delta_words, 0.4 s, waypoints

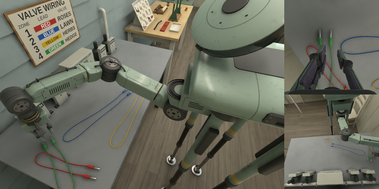R -411 615 335, -8 99 7, 73 0 69, 28. Base. Camera 726, 2 72 69, 100 -3 0

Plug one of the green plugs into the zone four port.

R left 6 down 94 near 1 cw 1 B500500500
